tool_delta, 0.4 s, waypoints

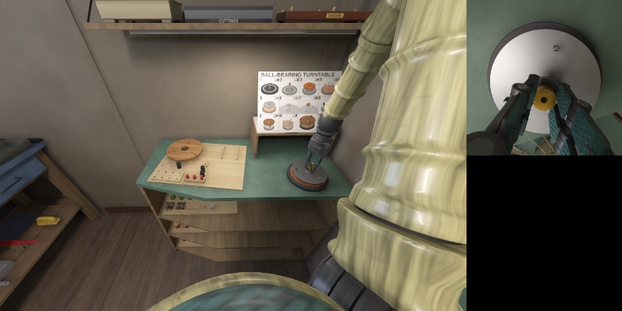R 380 523 581, -1 100 0, 79 1 -62, 25. Camera 614, 0 63 78, 100 0 0

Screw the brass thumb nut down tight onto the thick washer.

R500499502500501565475
